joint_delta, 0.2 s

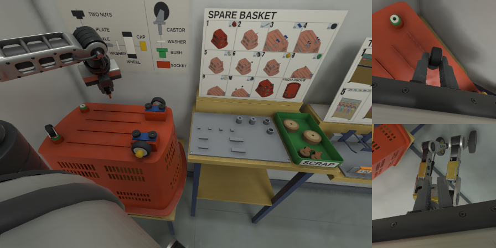R joints 121 70 -122 115 -49 79 39, 325 -222 971, -28 46 -84, -10 -89 -45, 13. L joints 83 98 -85 107 -118 83 -101, 355 586 937, 18 45 -88, 92 -38 0, 21. Torso joints 369. Base. Head 35 44. Camera 107 47 1246, 59 41 -69, 57 -82 0

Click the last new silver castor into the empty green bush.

L486540505449509469453479 E499500
